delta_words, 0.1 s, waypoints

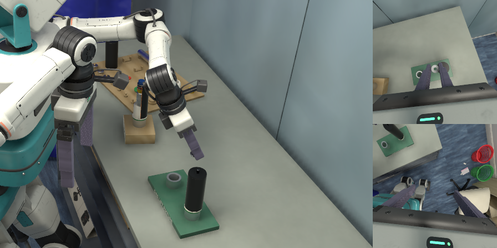R -156 713 883, 0 100 0, -12 0 -99, 128. L 111 877 1162, 43 89 14, 31 0 -95, 25. Base. Camera 1864, 5 56 82, 100 -10 0

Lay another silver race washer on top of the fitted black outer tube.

R right 1 away 1 tipaway 0 L right 8 down 9 near 24 cw 4 close 7 B500500500
